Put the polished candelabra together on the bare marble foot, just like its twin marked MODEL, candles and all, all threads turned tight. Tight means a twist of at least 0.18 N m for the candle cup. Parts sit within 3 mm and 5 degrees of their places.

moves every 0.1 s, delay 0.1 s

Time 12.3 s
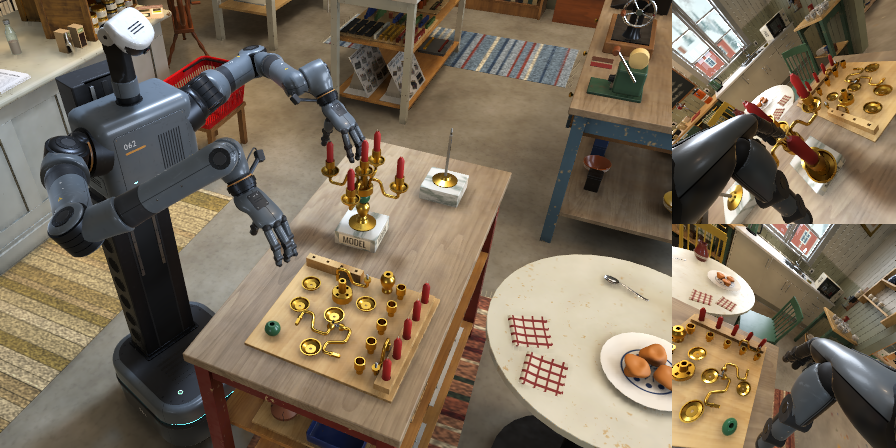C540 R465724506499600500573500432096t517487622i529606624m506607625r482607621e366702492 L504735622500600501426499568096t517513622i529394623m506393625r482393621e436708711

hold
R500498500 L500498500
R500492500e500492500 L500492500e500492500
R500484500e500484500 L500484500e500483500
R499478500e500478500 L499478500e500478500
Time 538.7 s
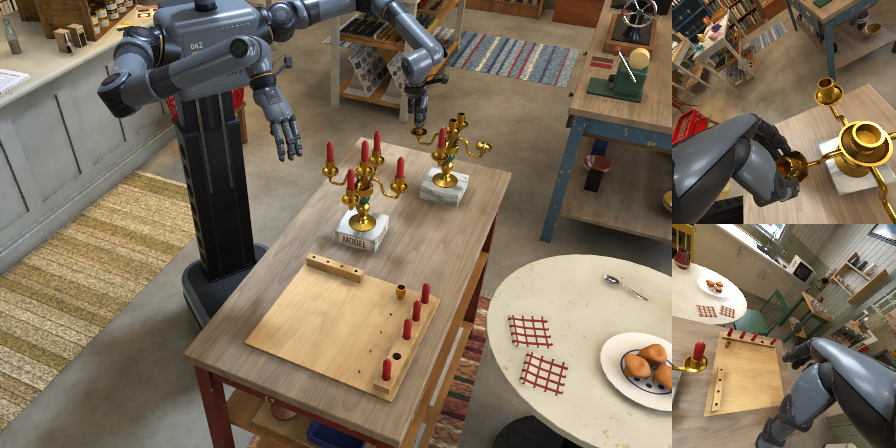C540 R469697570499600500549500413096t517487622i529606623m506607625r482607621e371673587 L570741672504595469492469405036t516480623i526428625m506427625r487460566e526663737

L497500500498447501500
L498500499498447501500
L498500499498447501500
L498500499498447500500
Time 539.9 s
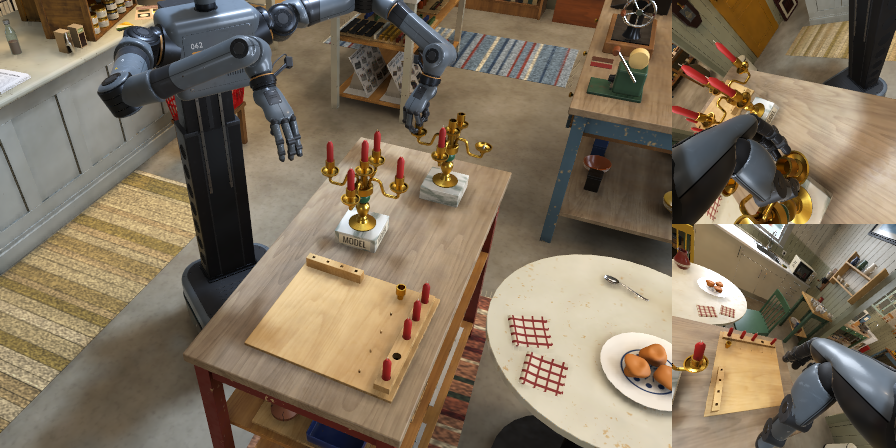C540 R469697570499600500549500413096t517487622i529606623m506607625r482607621e371673587 L569741672525595519566469569036t516480623i526428625m506427625r487460566e525664740

L502500499497448500500
L502499499497448500500
L502499500497452500500
L502500501498460500500
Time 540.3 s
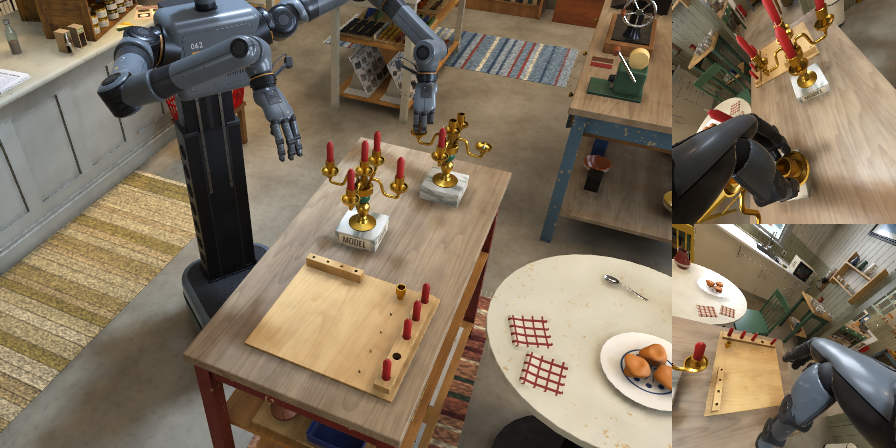C540 R469697570499600500549500413096t517487622i529606623m506607625r482607621e371673587 L570741671505596526497474597036t516480623i526428625m506427625r487460566e521656745

L501500500498472500500
L500500499499487500500
hold
L500500500
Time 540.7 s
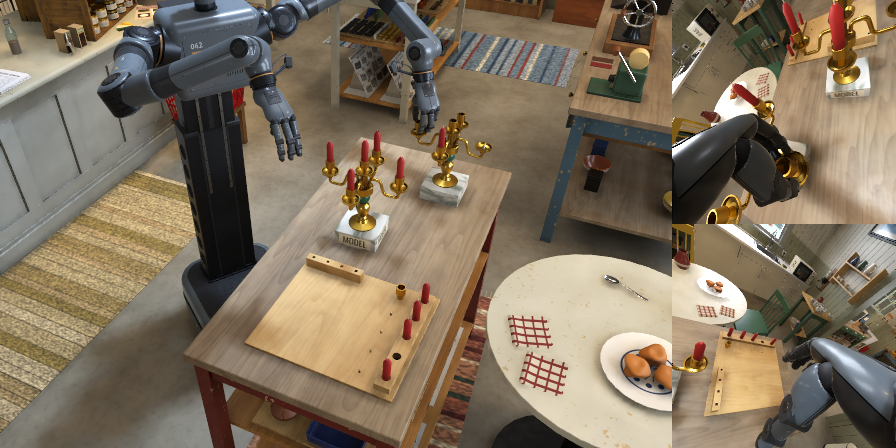C540 R469697570499600500549500413096t517487622i529606623m506607625r482607621e371673587 L570741671495597524465476591036t516480623i526428625m506427625r487460566e519653747

hold
Lt500495500i499506500m500505500
L499499500500501500500
Li499506500m500505500
L500500501500501500500t500496500i500504500m500505500
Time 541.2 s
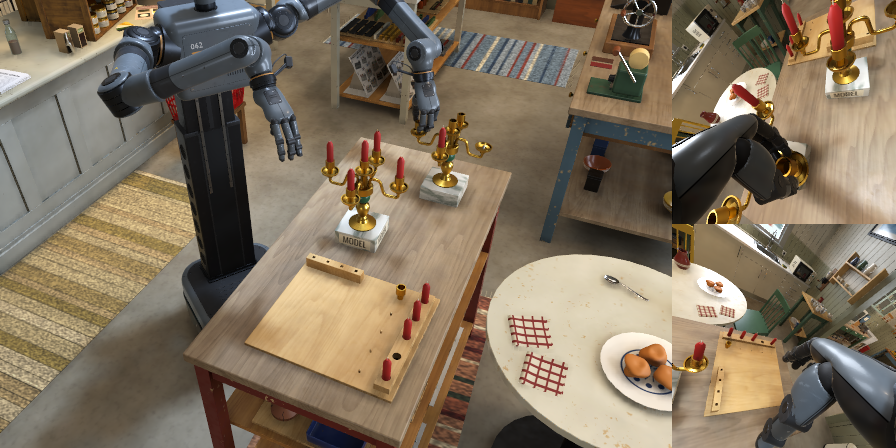C540 R469697570499600500549500413096t517487622i529606623m506607625r482607621e371673587 L570741671496597524466476591027t516476623i525433625m506431625r487460566e519653747

L500500501500508499500
L499500500501521499500t500499500
L498501500502535500500t501493498i500506498m500503498r500500499
L498501501502546500500t501485496i499509497m500506497r500500497
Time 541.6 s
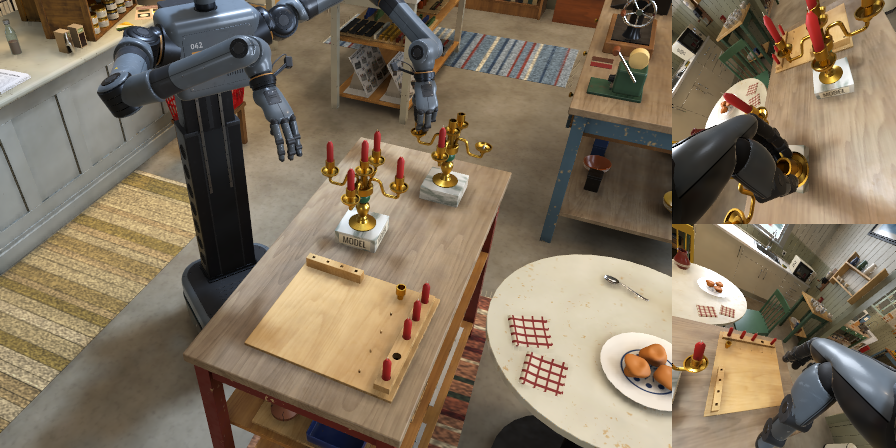C540 R469697570499600500549500413096t517487622i529606623m506607625r482607621e371673587 L570741671502597525487475596024t517475624i525435625m506434625r487460566e519653747

L498500501502552500500t501483495i499509497m500507497
L498500501503554499500t501485496r500500497
L498500501503554499500r500500497e510516487
L499500502503554499500t500487497
